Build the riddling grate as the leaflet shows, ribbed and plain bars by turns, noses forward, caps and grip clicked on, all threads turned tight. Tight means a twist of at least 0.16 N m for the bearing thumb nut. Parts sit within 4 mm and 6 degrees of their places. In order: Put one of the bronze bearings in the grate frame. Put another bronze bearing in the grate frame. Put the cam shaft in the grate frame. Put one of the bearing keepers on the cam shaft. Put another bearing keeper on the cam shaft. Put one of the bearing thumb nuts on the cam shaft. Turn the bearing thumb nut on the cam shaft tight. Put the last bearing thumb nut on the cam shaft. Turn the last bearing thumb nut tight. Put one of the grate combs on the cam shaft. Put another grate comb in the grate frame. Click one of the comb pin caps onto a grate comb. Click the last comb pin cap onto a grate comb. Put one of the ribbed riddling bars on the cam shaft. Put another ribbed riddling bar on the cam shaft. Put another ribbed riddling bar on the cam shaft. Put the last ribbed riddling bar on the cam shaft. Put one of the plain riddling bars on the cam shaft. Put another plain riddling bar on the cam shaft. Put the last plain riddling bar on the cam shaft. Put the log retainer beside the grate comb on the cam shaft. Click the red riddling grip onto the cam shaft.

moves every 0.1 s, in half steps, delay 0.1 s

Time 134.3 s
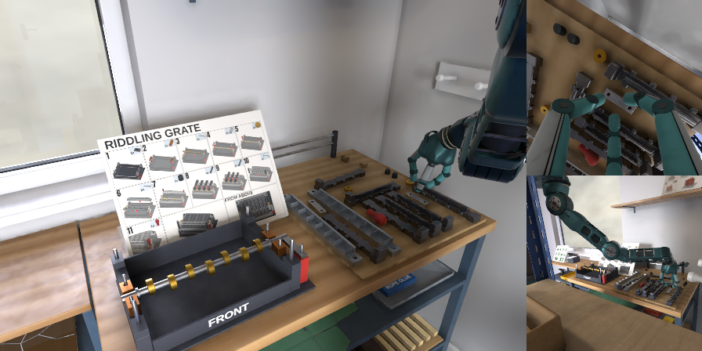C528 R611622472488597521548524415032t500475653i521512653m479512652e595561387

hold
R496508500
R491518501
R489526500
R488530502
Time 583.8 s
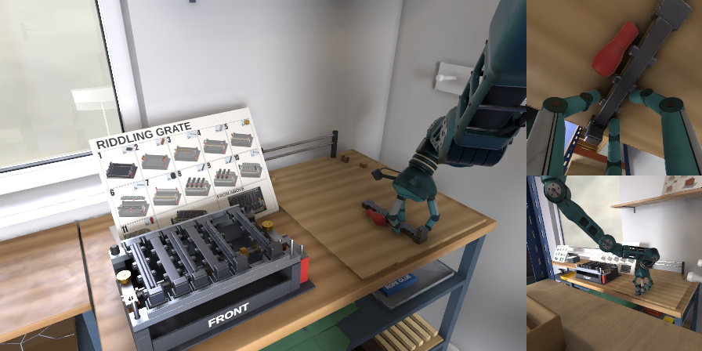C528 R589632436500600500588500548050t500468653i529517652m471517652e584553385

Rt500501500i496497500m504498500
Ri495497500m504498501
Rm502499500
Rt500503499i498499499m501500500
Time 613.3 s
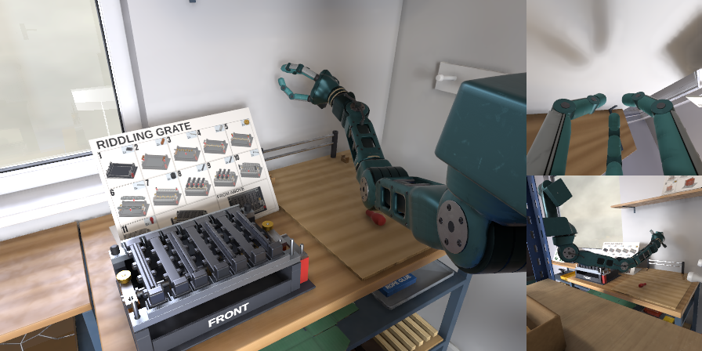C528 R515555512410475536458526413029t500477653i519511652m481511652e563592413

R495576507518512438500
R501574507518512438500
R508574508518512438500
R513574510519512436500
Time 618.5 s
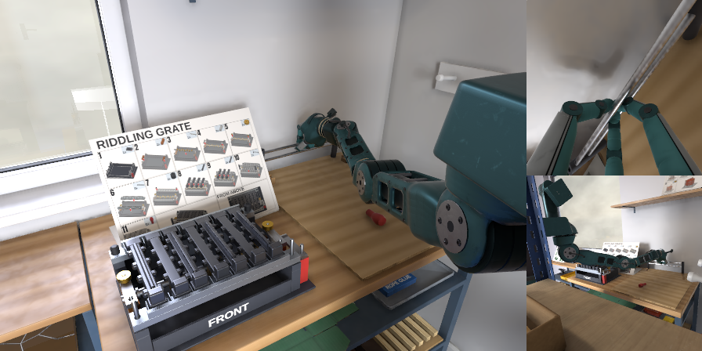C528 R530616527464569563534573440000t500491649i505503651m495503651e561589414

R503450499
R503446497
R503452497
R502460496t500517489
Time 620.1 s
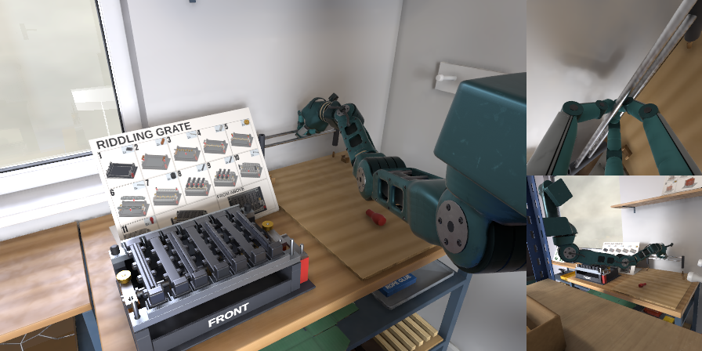C528 R530603527464568564533573440000t500492648i505503651m495503651e561588415

R506488496502498501500
R513480490503498503500
R529476478505496509500
R544480462508494512500
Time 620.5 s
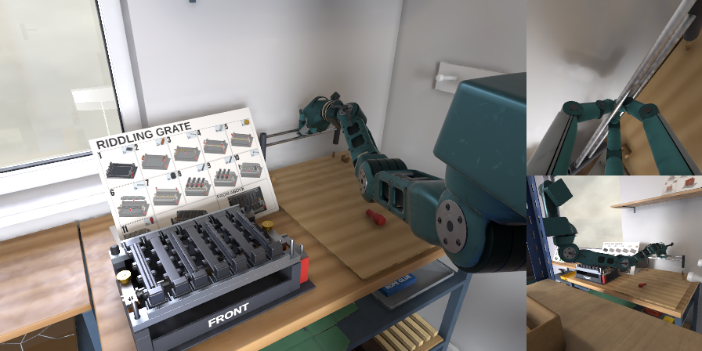C528 R531601526462567564533574442000t500492648i505503651m495503651e562589414

R564484447509492515500
R577488433510492517500
R585492423510492517500
R587494420511494515500
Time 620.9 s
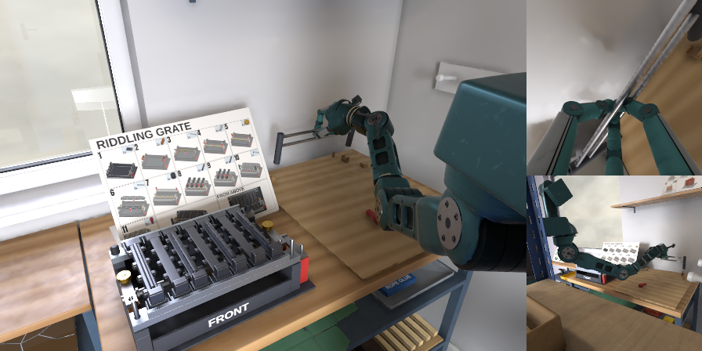C528 R545599515453558566527581448000t500492648i505503651m495503651e571602408

R583496418509494515500
R578498414509496515500
R568502407510498513500t500491505i501500502m499500502
R551502400509500508500t500495503i497498499m503499499
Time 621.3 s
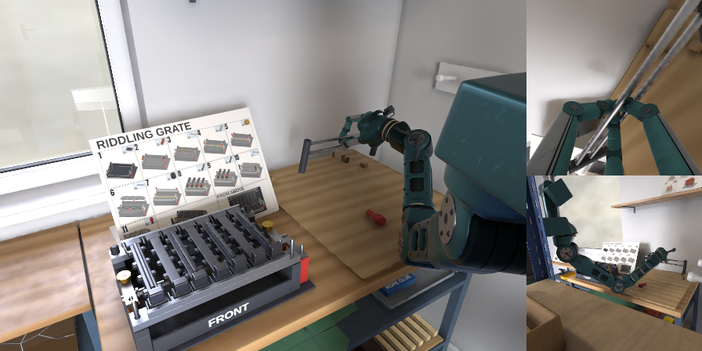C528 R561599498446548569520587455000t500492648i505503651m495503651e581617396

R506502400508504501500t500506497i484491489m515491489
R460502407504508495500t500497501i498499499m502499499
R422500419503508493500t500507497i486492491m514492491
R404492430503508493500t500515492i475485480m525486481
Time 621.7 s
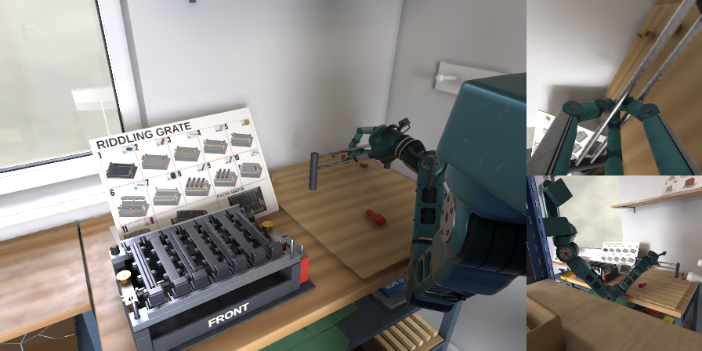C528 R560600479449545573519589459001t500489650i507504652m493504652e581630381

R399490441503506493500t500522486i468481471m532482471
R398488443503506493500m531482472
R399490446505504493500t500493504i499499501m501500501
R403490447504502495500t500500501i492495496m508496496
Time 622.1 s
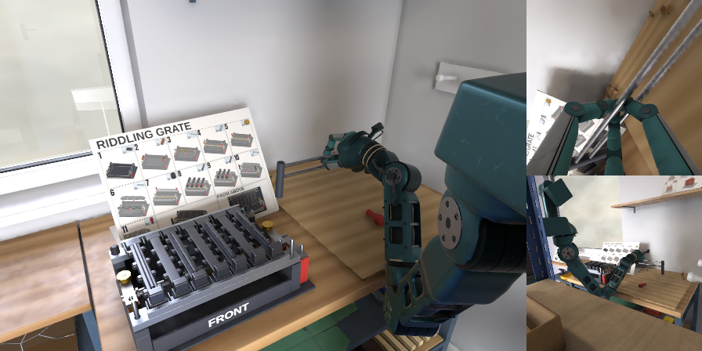C528 R539599467455545577522589460000t500493649i505503652m495503651e569636371

R413492454504502495500t500510495i480488485m520488485
R428492460t500523485i467481470m532481471
R445492470503500497500t500522485i467481469m533481470
R462494477i468481470
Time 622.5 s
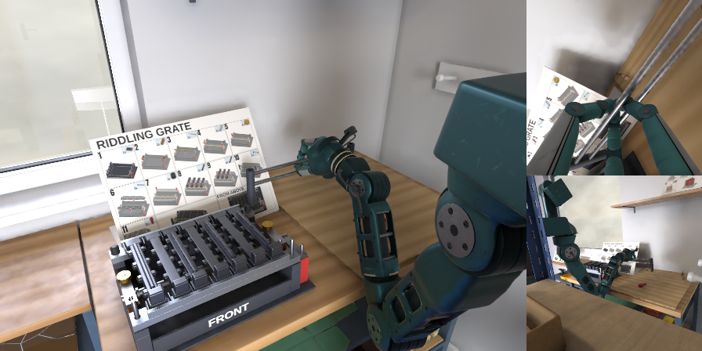C528 R522598458458544579524590462000t500493649i505503652m495503652e561639365

R481496488t500520487
hold
R501496498
hold
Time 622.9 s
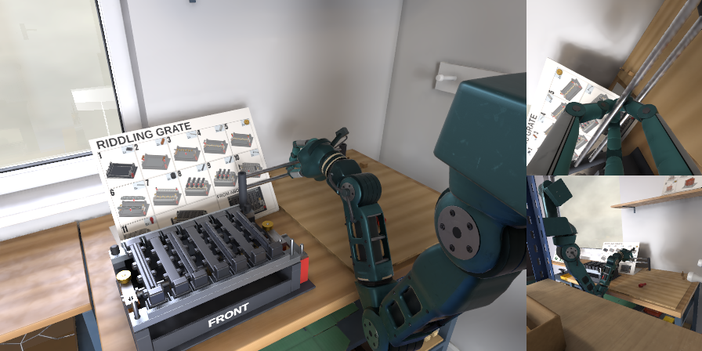C528 R518598456458544579524590463000t500493649i505503652m495503652e558639364

R501494498
R501488498
R501478498e499484502
R501464498e500468500
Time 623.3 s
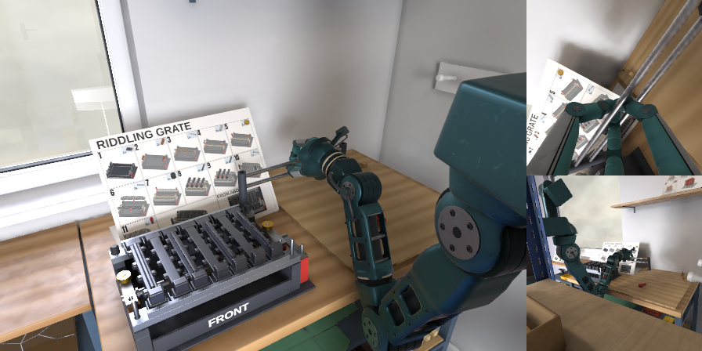C528 R518597456458544579524590463000t500493649i505503652m495503652e558639364

R501452498e500456500
R502444496e498452506
R502438496e498450510
R501444498e498452506
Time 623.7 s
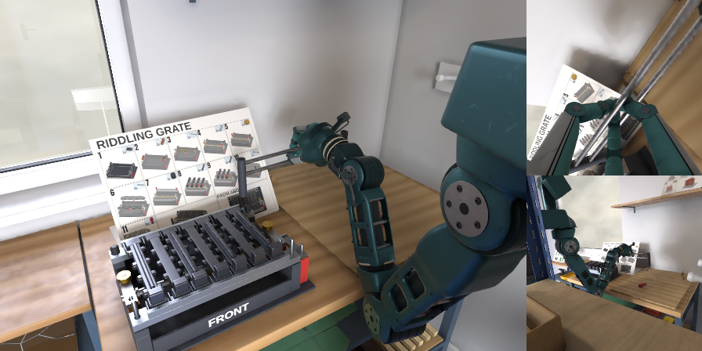C528 R518587456458544579524590463000t500493649i505503652m495503652e558631365

R501452498e500456500
R501454498e501456498
R501450498e499454502
R501450498e499454502
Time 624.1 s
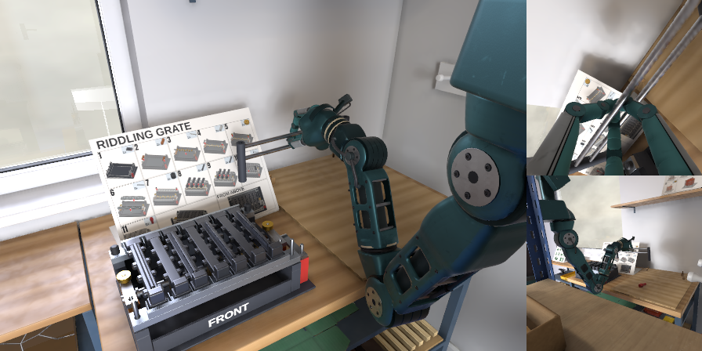C528 R518577456458544579524590463000t500493649i505503652m495503652e558621365

R501450498e499456502
R502452496e500456500
R502454496e501458498
R501452498e500456500
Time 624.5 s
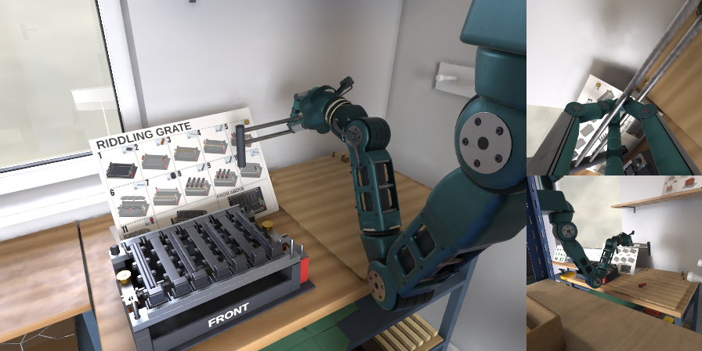C528 R518568456458544579524590463000t500493649i505503652m495503652e558612366

R501450498e500454500
R501456498e502456494
R502470496e502464490
R502482496e501482492
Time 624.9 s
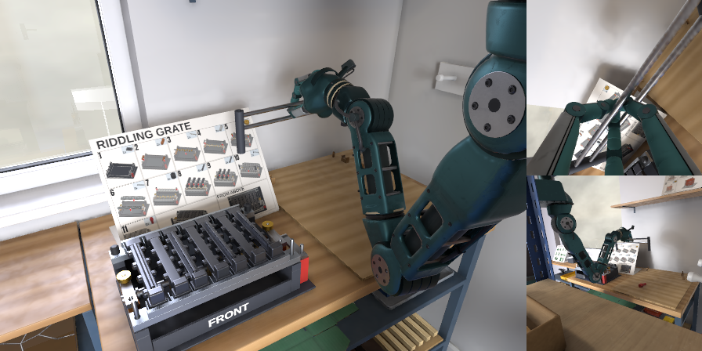C528 R518559457458544579524590463000t500493649i505503652m495503652e558602365

hold
hold
hold
hold
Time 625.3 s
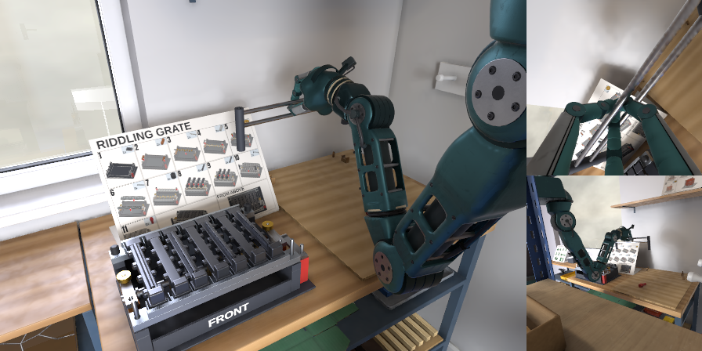C528 R518558456458544579524590463000t500493649i505503652m495503652e558600364

R487504490503496499500
R470512483503490499500
R453524473501484498500
R442528468501482498500
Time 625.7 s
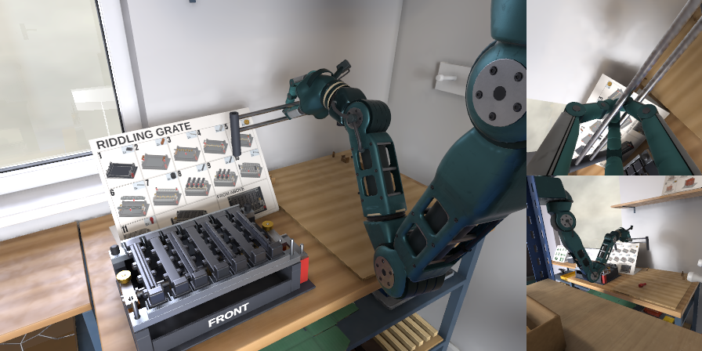C528 R514560454454543578526590465000t500493649i505503652m495503652e558601362

R428536460501478498500
R419538455503474499500
R414540448503472499500
R413538443502472501500
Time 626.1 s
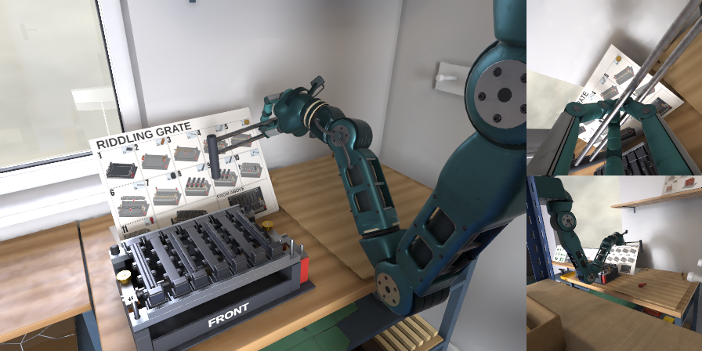C528 R498569446443543570533590471000t500493649i505503652m495503652e557602356

R415534440502472501500
R420530433503472503500
R424522424507474509500
R431516418510480517500
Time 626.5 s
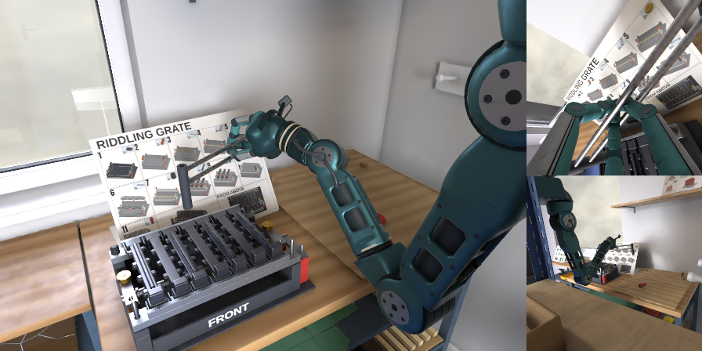C528 R480576433430541558536591480000t500493649i505503652m495503652e557604350

R443512434513494521500
R458512456513510521500
R471516477507526518500
R480518487499534517500
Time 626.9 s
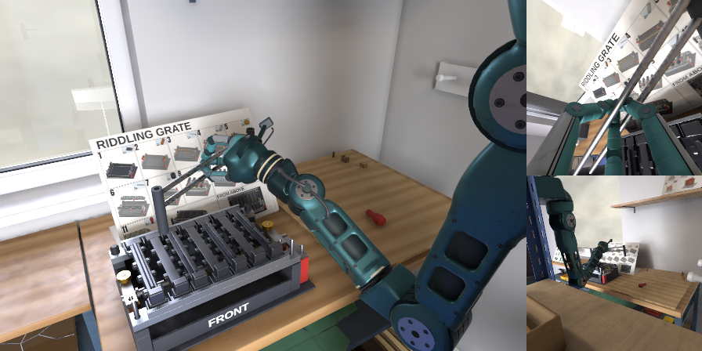C528 R468579421425526561524596488000t500494649i505503652m495503652e560605341

R490512487495536511500
R504514485490534502500
R520510474486534496500
R534504456483538493500
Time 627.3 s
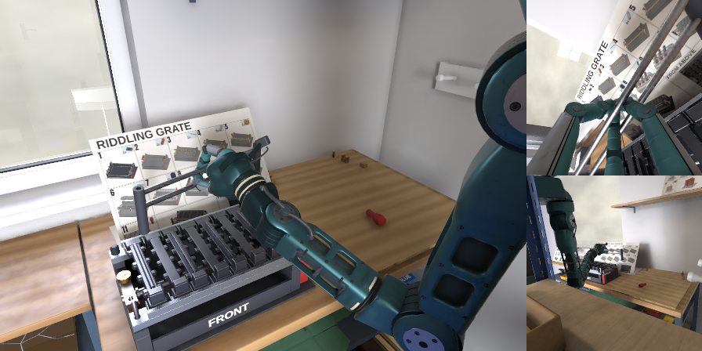C528 R467583419441525577514597479000t500494649i505503652m495503652e559605339

R544494434482536490500
R548484414481528489500
R541476400480516491500
R527474392479504493500
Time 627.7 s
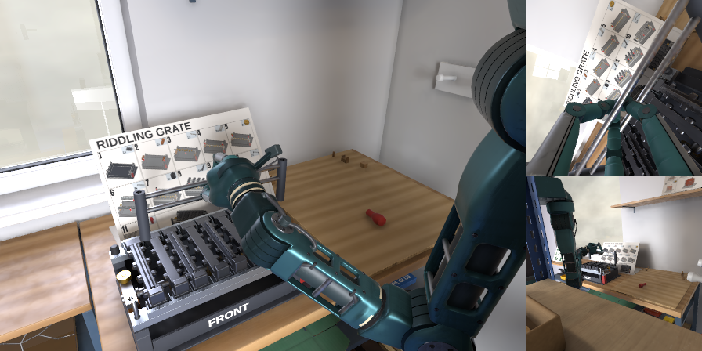C528 R476582404461539583513592464000t500494649i505503652m495503652e559605336

R514476391478496491500
R506478394473488486500
R502484405472486484500
R500492424476486481500
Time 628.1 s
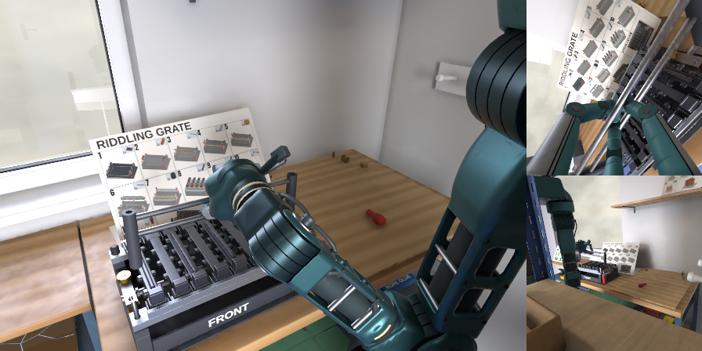C528 R479580382461556573522583449000t500494649i505503652m495503652e557605334

R501500448481490483500
R501504472488494488500
R502504490492498494500
R502500496
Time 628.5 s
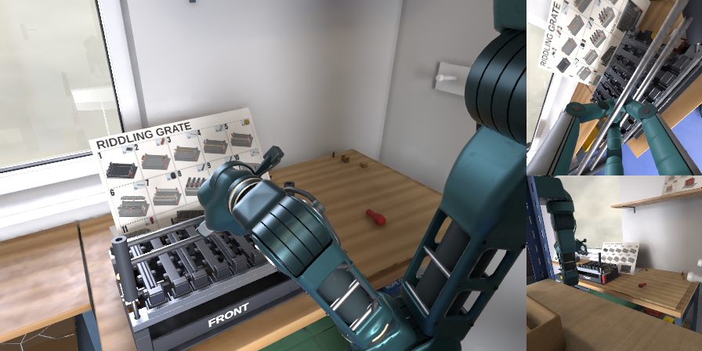C528 R479581372463568563534574441000t500494649i505503652m495503652e550604331

hold
hold
hold
hold
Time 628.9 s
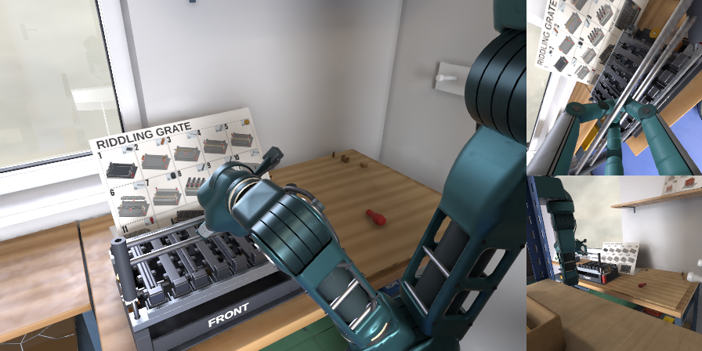C528 R479582371463569563534573440000t500494649i505503652m495503652e550604331

R502496501
R504496502
hold
hold
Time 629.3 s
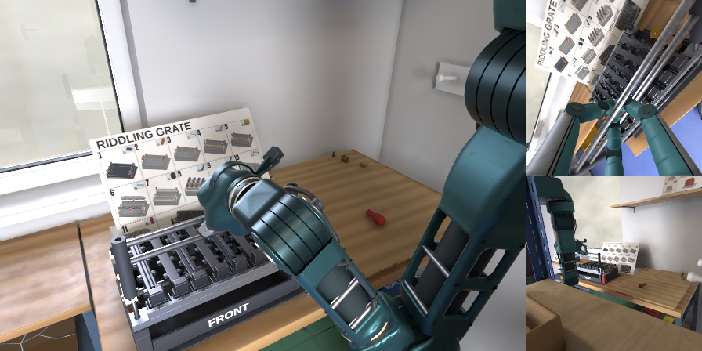C528 R479582372463569563534573440000t500494649i505503652m495503652e550604331

hold
hold
hold
hold
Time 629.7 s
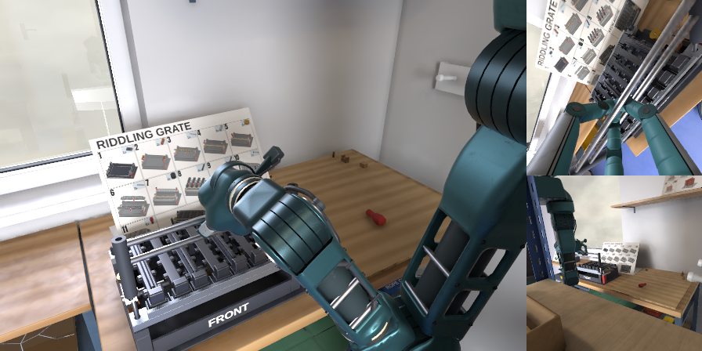C528 R479582372463569563534573441000t500494649i505503652m495503652e550604331

hold
hold
R500502500501502498500
R500506500
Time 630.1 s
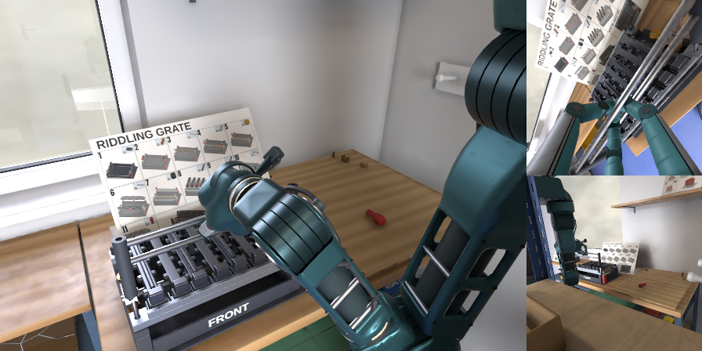C528 R479582372463569563534573441000t500494649i505503652m495503652e550604331

R500508500502504496500
R500508500502504496500
R500508500501504498500
R500508500501502498500
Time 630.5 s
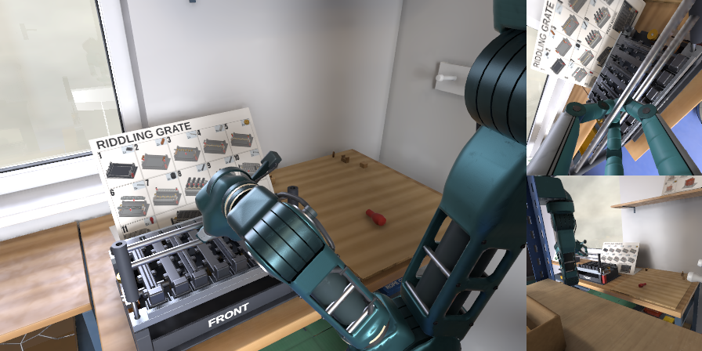C528 R479584372466569565534573440000t500494649i505503652m495503652e550604331

hold
R503498499
hold
hold
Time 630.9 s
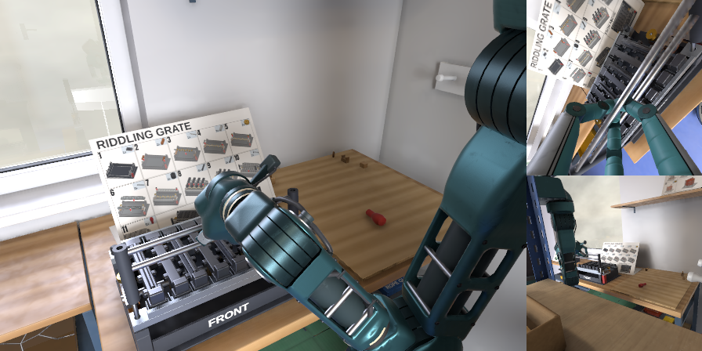C528 R479585372467569565534573441000t500494649i505503652m495503652e551604331

hold
R500500500
R499504502499500502500
R498506504
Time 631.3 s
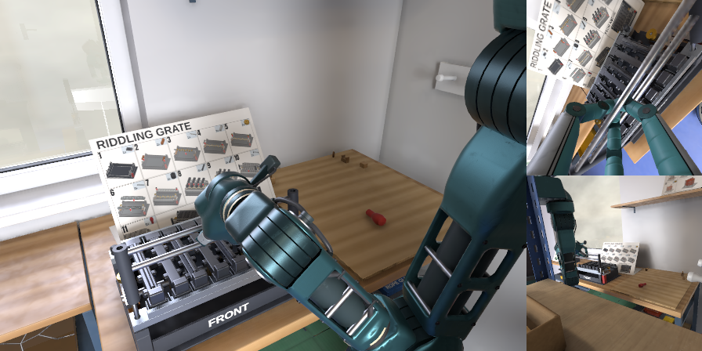C528 R479586373467569565534573441000t500494649i505503652m495503652e551604331

R498506504499500502500
R501506503
R503508499
R503508499
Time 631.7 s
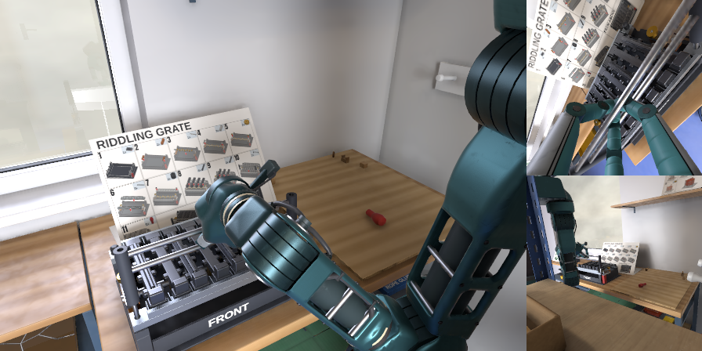C528 R478588373466568565533573440000t500494649i505503652m495503652e553605332

R501508498
R502506496
R504506495
R504508495
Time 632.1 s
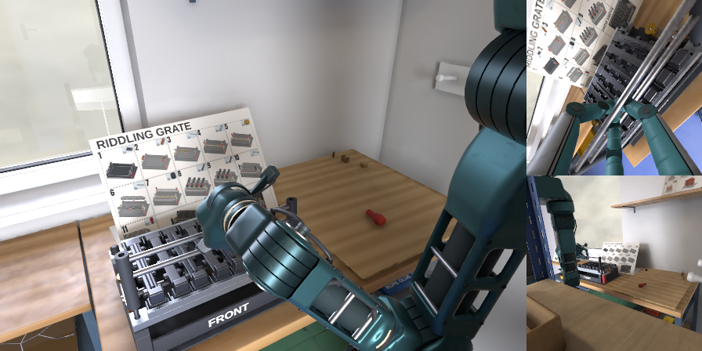C528 R478590373466568565533573440000t500494649i505503652m495503652e554605332

R504508495
R505506493
R502506494
R502508496
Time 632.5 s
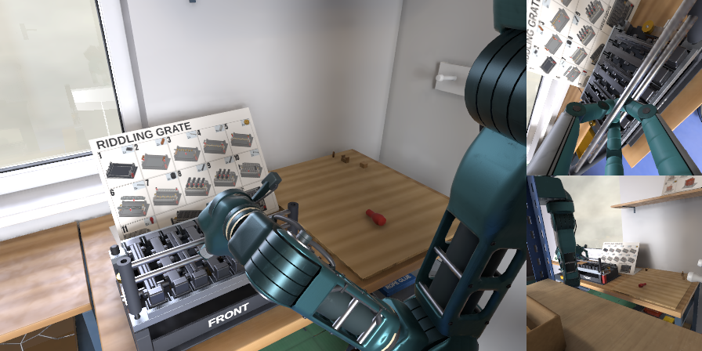C528 R479592372466568565533573440000t500494649i505503652m495503652e557605332

R501508498
R503508499
R503508499
R503508499
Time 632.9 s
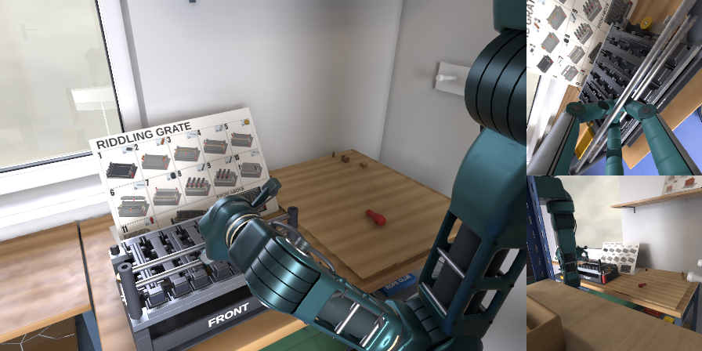C528 R479595372466568565533573440000t500494649i505503652m495503652e558605332

R501506498
R501502498
hold
hold
